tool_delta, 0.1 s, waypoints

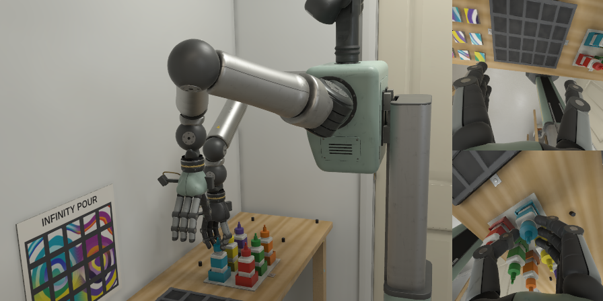R -51 629 1552, 1 100 -1, -61 1 79, 28, tips 0 -22 144, 23 20 146, 0 24 146, -23 20 146. L -95 450 1243, 0 100 0, 37 0 93, 126, tips 0 76 145, 23 -74 147, 0 -74 147, -23 -74 147. Base. Camera 1575, -1 20 98, 100 4 0

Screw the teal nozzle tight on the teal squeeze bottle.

R500501500500500544486t500506498i500497500m500494499r500497500 L500500500500500500500 B500500500
